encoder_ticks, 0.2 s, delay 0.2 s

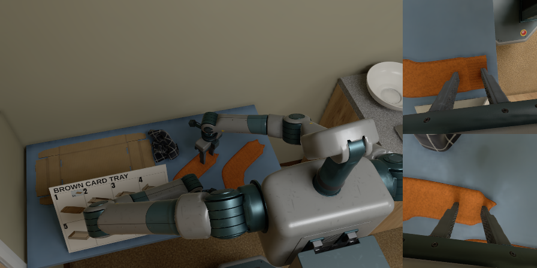R joints 57 -8 -88 53 -120 75 28, 594 130 17, 0 0 -100, 59 -81 0, 50. L joints 35 55 -85 125 40 -76 -15, 337 269 18, 0 0 -100, -100 0 0, 50. Torso joints 891. Base. Camera -306 437 1550, 55 -17 -82, -24 -97 4
2697,1960,1042,2648,680,2902,2365,50,2444,2671,1082,3466,2503,1180,1878,50,891,0,0,2048

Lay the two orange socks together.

2695,1958,1041,2641,679,2897,2362,50,2442,2671,1081,3463,2501,1183,1877,50,891,0,0,2048
